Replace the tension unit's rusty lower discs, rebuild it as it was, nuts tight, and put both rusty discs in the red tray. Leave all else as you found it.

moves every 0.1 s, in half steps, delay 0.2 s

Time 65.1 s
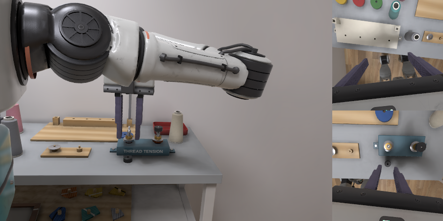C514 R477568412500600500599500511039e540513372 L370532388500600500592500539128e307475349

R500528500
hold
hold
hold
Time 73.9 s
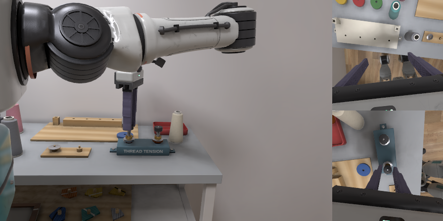C514 R475562430500600500498500400035e534490383 L370532388500600500592500539128e307475349

R500500500500382500500
R500500500500382500500
R500500500500382500500
R500500500500382500500
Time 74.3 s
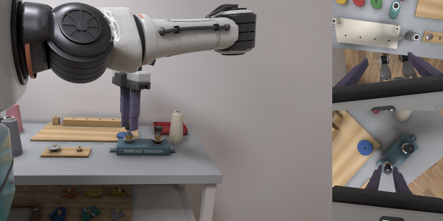C514 R475562430500600500577500436035e534491383 L370532388500600500592500539128e307475349

R500500500500382500478
R500500500500384500500e500508502
R500500500500400500500
R502500500500482500500
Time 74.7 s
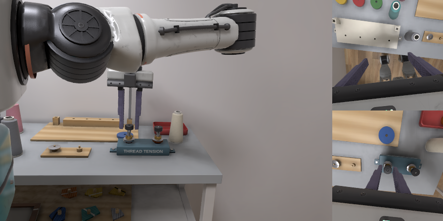C514 R475562430500600500595500531035e534492383 L370532388500600500592500539128e307475349

R500500500500570500500
R500500500500610498500
R500500500500618498500
R500500500500618500500
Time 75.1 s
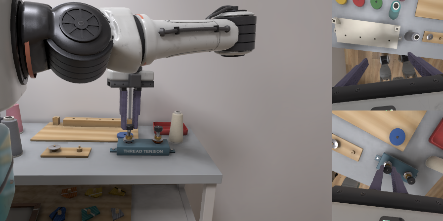C514 R475563430500600500597500525024e534491383 L370532388500600500592500539128e307475349

R500500500500618500500
R500500500500618500500e500504500
R500498500500618500500
R500498500500618498500
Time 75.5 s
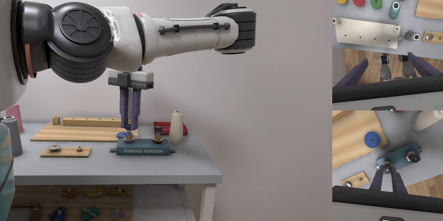C514 R475563430500600500586500449024e534491383 L370532388500600500592500539128e307475349

R500500500500616498500
R500500500500616500500e500500500
R500500500500618500500
R500500500500618500500
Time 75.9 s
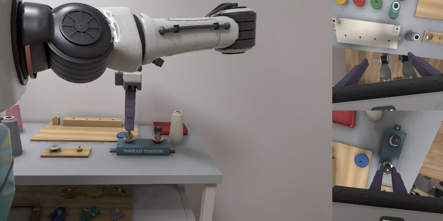C514 R475563430500600500503500400024e534491383 L370532388500600500592500539128e307475349

R500500500500618500500
R500500500500618500500e500502500
R500500500500618500500
R500500500500618500500
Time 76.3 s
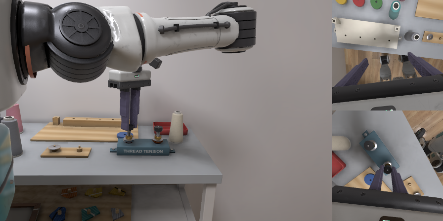C514 R475563430500600500424500436024e534490383 L370533388500600500592500539128e307476349

R500500500500618500500
R500500500500618500500e500498500
R500500500500618500500
R500500500500618500500
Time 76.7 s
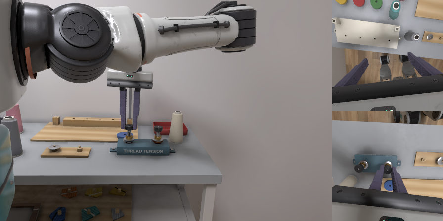C514 R475563430500600500402500520024e534490383 L370532388500600500592500539128e307475349

R500500500500618500500e498500502
R500500500500618500500
R500500500500618500511
R500500500500616500500
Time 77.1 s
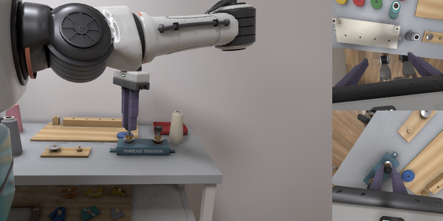C514 R475563430500600500445500583024e534489383 L370532388500600500592500539128e307475349

R500500500500608500500
R500500500500568500500e500500500
R500498500500524500500
hold
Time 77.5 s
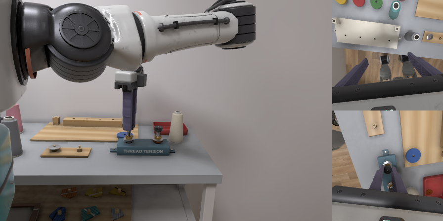C514 R475563430500600500534500594030e534488383 L370532388500600500592500539128e307476349

R500500500
hold
hold
R500500500500450500500
R500500500500400500500
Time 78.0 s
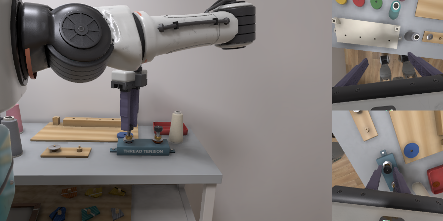C514 R475563430500600500538500593035e534488383 L370532388500600500592500539128e307476349

R500500500500384500500
R500500500500384500500e502508500
R500500500500382500500
R500500500500382500500
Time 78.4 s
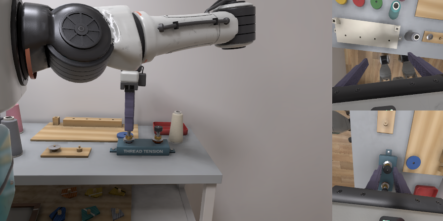C514 R475563430500600500469500595035e534489383 L370532388500600500592500539128e307476349

R500500500500382500500
R500500500500382500500e502508500
R500500500500384500500
R500500500500384500500
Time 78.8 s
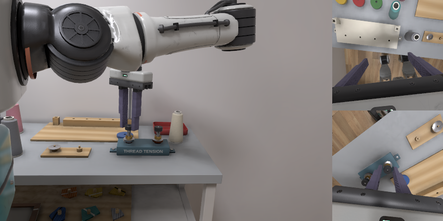C514 R475563430500600500406500535035e534490383 L370532388500600500592500539128e307475349

R500500500500382500500
R500500500500382500500
R500500500500382500500
R500500500500382500500e502508500
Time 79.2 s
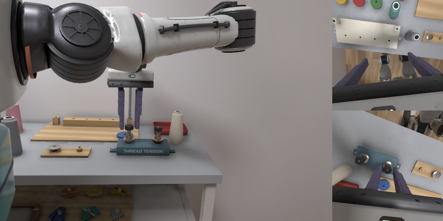C514 R475563430500600500409500459035e534490383 L370532388500600500592500539128e307475349

R500500500498382500500
R500500500498384500500
R500500500500384500500
R500500500500382500500
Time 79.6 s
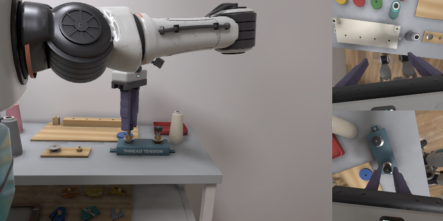C514 R475563430500600500487500401035e534490383 L370532388500600500592500539128e307475349

R500500500500382500500e502510500
R500500500500382500500
R500502500498382500500
R500500500500382500500
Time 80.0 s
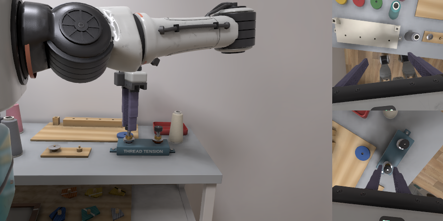C514 R475563430500600500569500428035e534492383 L370533388500600500592500539128e307476349

R500500500500382500500
R500500500500382500478
R500500500500384500500
R500500500500400500500
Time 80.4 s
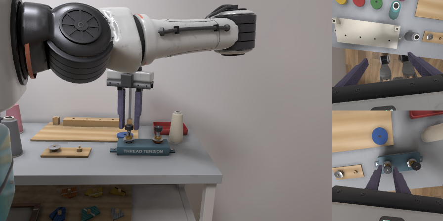C514 R475563430500600500600500509035e534491383 L370532388500600500592500539128e307475349

R500500500500482500500e498502502
R500500500500570500500
R500500500500610500500
R500500500500618500500
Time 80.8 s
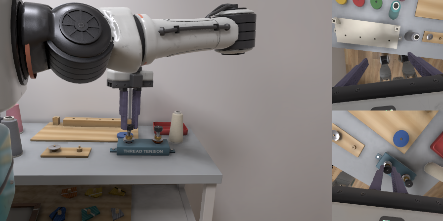C514 R475563430500600500585500552024e534491383 L370532388500600500592500539128e307475349

R500500500500618500500e500502500
R500500500500618500500
R500500500500618500500
R500500500500618500500
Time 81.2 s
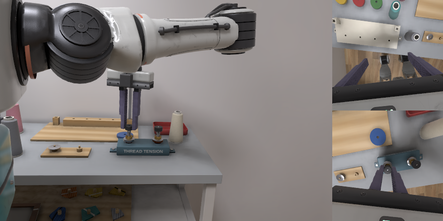C514 R475563430500600500595500469024e534491383 L370533388500600500592500539128e307476349

R500500500500618500500e500500500
R500500500500616500500
R500500500500616500500
R500500500500618500500e500500500
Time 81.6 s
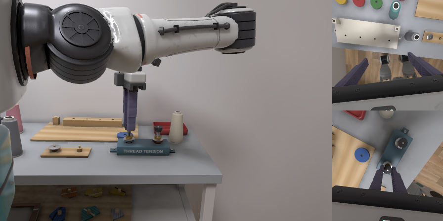C514 R475563430500600500524500403024e534491383 L370532388500600500592500539128e307476349

R500500500500618500500
R500500500500618500500
R500500500500618500500e502504500
R500500500500618500500
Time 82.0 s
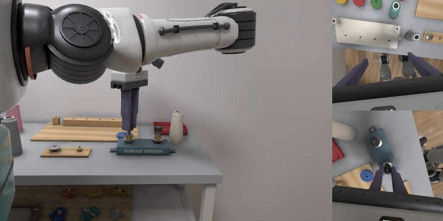C514 R475563430500600500440500420024e534490383 L370532388500600500592500539128e307476349

R500500500500618500500
R500500500500618500500
R500500500500618500500
R500500500500618500500
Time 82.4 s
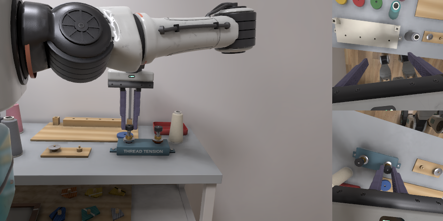C514 R475563430500600500400500497024e534490383 L370533388500600500592500539128e307475349

R500500500500618500500e500500500
R500500500500618500500
R500500500500616500500
R500500500500616500511
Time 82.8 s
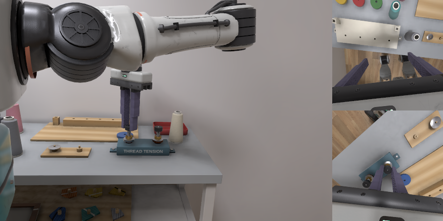C514 R475563430500600500436500577024e534489383 L370533388500600500592500539128e307475349

R500500500500618500500e500500500
R500500500500602500500
R500500500500518500500
R500500500500430500500
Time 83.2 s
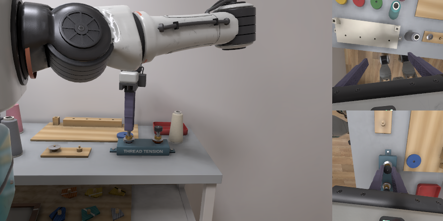C514 R475563430500600500518500598024e534489383 L370532388500600500592500539128e307476349

R500500500500390500500
R500500500500382500500e500508502
R500500500500382500500
R500500500500382500500
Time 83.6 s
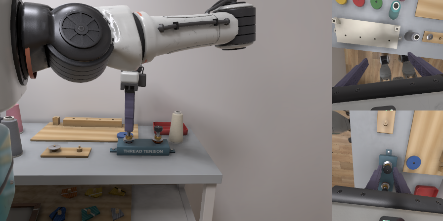C514 R475563430500600500469500595035e534489383 L370532388500600500592500539128e307475349

R500500500500382500500
R500500500500384500500
R500500500500384500500e502510500
R500500500500382500500
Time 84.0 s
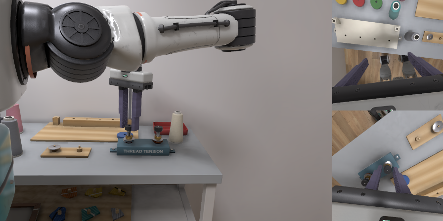C514 R475563430500600500411500545035e534489383 L370532388500600500592500539128e307475349

R500500500500382500500
R500498500500382500500
R500500500500382500500
R500500500500382500500
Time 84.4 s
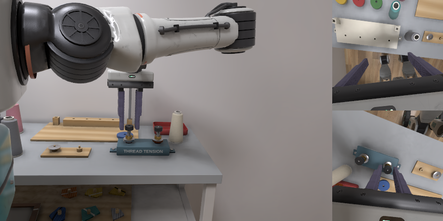C514 R475563430500600500414500449035e534490383 L370532388500600500592500539128e307475349

R500500500498382500500
R500500500498384500500e500506502
R500500500500384500500
R500502500500382500500
